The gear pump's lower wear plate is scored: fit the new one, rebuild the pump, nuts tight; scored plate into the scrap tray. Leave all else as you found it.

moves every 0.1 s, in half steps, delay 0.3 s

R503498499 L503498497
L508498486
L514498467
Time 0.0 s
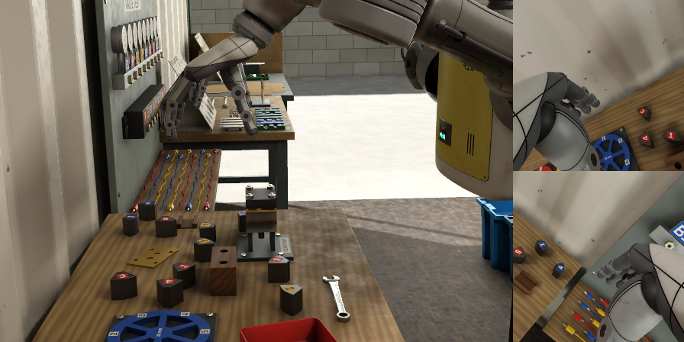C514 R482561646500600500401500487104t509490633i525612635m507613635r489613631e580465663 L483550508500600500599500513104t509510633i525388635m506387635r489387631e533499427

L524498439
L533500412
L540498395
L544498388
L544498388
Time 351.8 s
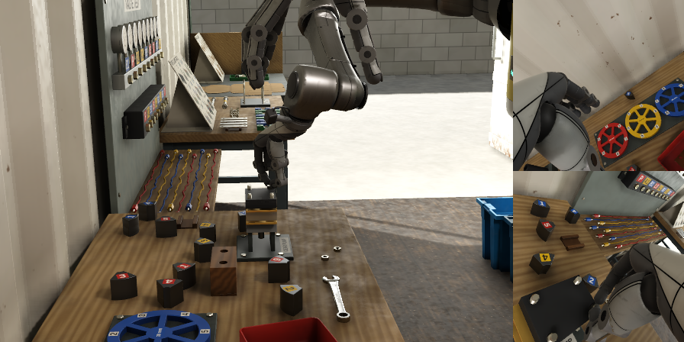C514 R508593578500600500448500585000t518540623i519563624m507547574r489545566e539498630 L515520429500600500600500500104t509510633i525388635m506387635r489387631e602471366

R504494502500476500500t499495500i499504500
R501492503500450500500t499495500i499504500m500500502r500499502
R501492503500422500500r500499503e539478545
R501496503498400499500m500500502r500499503e559474565
R501498503497386501500m500500502r500500503e575474574
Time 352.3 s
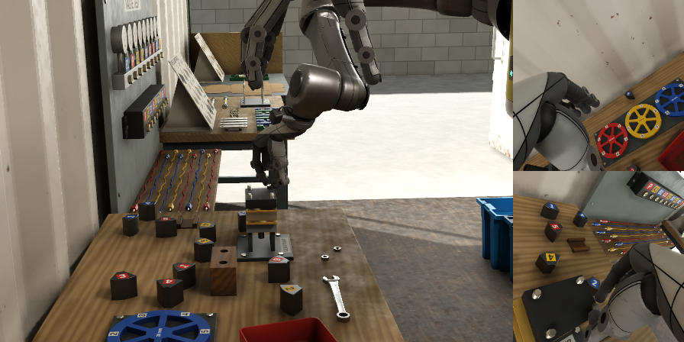C514 R508592578500600500436500577005t517536622i518566624m507547575r489545567e540497631 L515520429500600500600500500104t509510633i525388635m506387635r489387631e602471366

R503498503497382501500m500500502
R503498503497380501500m500500502
R501498503498380499500m500501502
R501500503498380499500
R500498500496382500500
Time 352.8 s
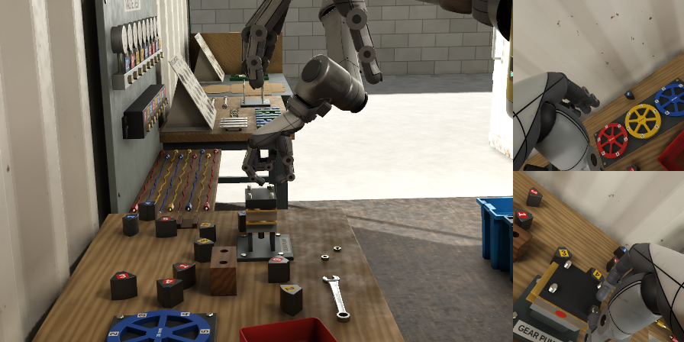C514 R507592578500600501401501483008t517533623i518569624m507546579r489544571e559490649 L515520429500600500600500500104t509510633i525388635m506387635r489387631e602471366

R500496500496382500500
R500496500498382499500e445474450
R499496497498382499500e442506453
R503496499499380497500e445544461
R503500503502380496500
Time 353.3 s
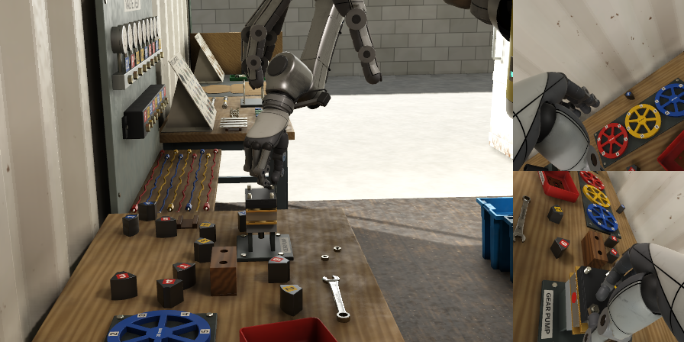C514 R507592577499600500469500405009t517533623i518569624m507547580r489544571e557482646 L515520429500600500600500500104t509510633i525388635m506387635r489387631e602472366

R502500505503382497500
R501498498501382498500
R502498494501382498500
R504498495503380499500
R503496497503380499500e450510420
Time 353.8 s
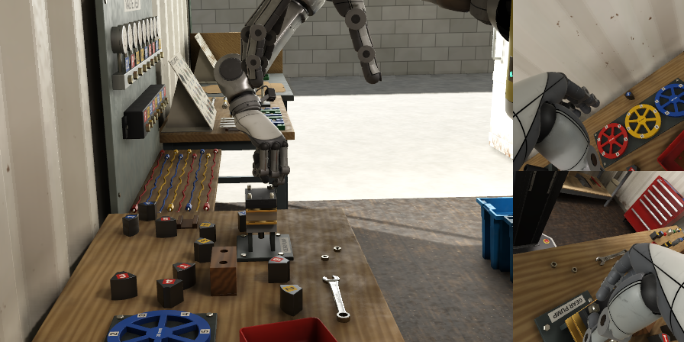C514 R507592578499600499569500427009t517533623i518569624m507547580r489544571e542489633 L515520429500600500600500500104t509510633i525388635m506387635r489387631e602471366

R503496499503382499500
R502498501503382499500
R503498499503380499500
R503502499502380501500
R503504499502386501500e483468443
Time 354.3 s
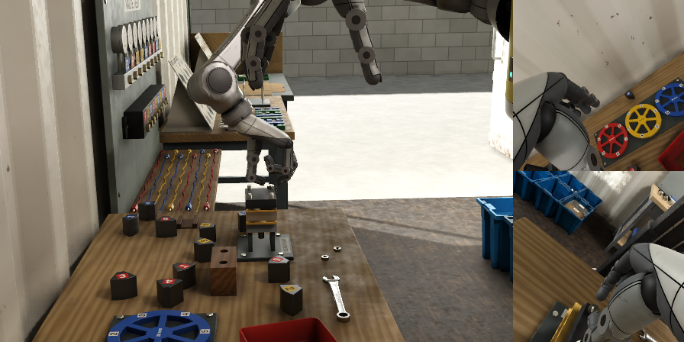C514 R508592578500600499597501526009t517533623i518569624m507547580r489544571e531489614 L515520429500600500600500500104t509510633i525388635m506387635r489387631e602472366

R502504501502400501500
R502502501502422501500
R502500501502458501500
hold
R504500502
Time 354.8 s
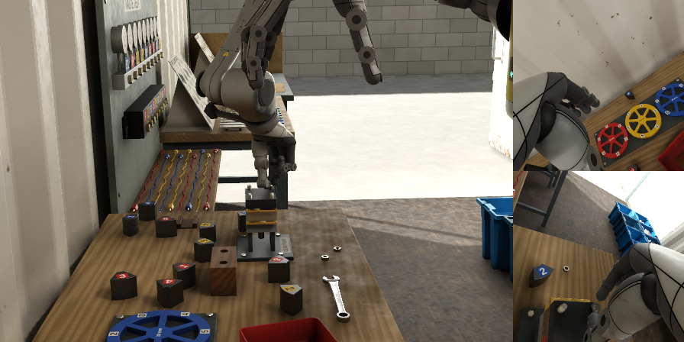C514 R508593577500600499542501591009t517533623i518569624m507547580r489544571e528482604 L515520429500600500600500500104t509510633i525388635m506387635r489387631e602471366

hold
R504500502500502500500t501503500i501497500
R504500502500504500500t501506500i501494500
R504500502500506500500
R503500503500508500500t501505500i500494500
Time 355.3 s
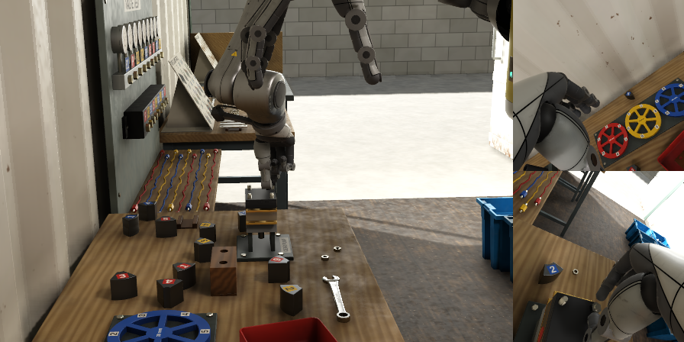C514 R508593577500600500531500595009t517533623i518569624m507547580r489544571e527480602 L515520429500600500600500500104t509510633i525388635m506387635r489387631e602471366

R501500503500510500500t501506500i500499500
R502500501500512500500t500502499i500498499
R502502501500522500500t500506498i501494497m500500499r500500498
R501504503499548502500t500505498m500500497r500500497
R501502503499578502500t500506498m500500496r500500497
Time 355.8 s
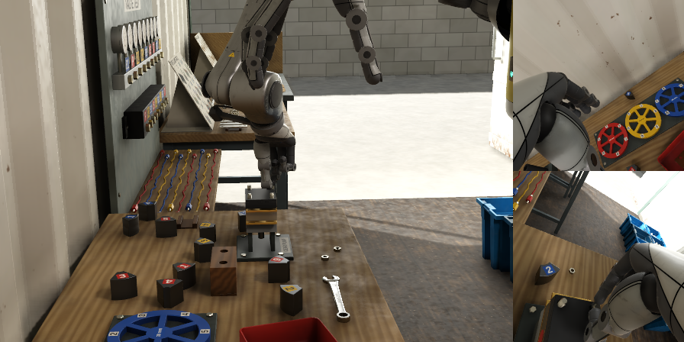C514 R508593577500600500539500592000t518539623i519564625m507547580r489544571e527482603 L515520429500600500600500500104t509510633i525388635m506387635r489387631e602471366

R501504503500600500500t500506498r500500497e506540533
R501504503498612499500t500506498m500500498
R501504503498618499500t500506498
R501504503497618501500e525534563
R502504505499618502500
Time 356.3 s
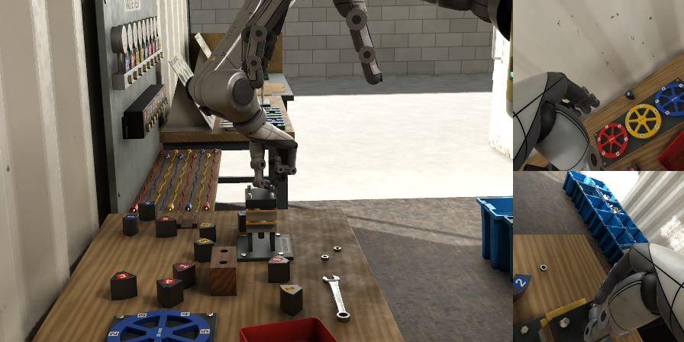C514 R508593577500600501590500545000t518539622i519562624m507547576r489544567e529489610 L515520429500600500600500500104t509510633i525388635m506387635r489387631e602471366

R502504505499618502500
R503504503497618501500
R502504505497618501500e560502582
R502504505497620501500
R503504503497620501500
